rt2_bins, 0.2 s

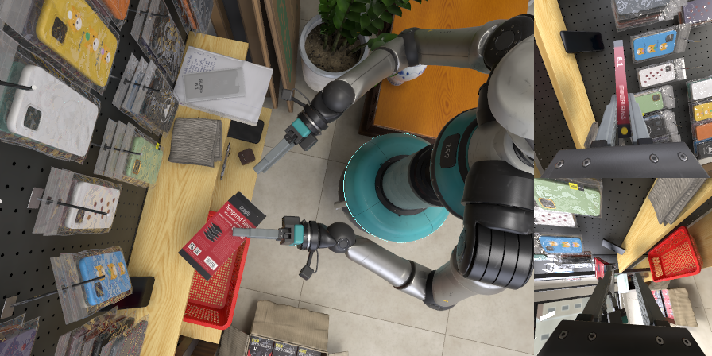R 436 91 141, 56 77 -30, -20 -22 -95, 41. L 456 246 160, 98 17 10, -8 -14 99, 16. Camera 391 213 1002, 3 -12 -99, -98 -22 -1

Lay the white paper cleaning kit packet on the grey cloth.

0 122 158 136 136 119 143 116 128 128 131 133 125 128 254
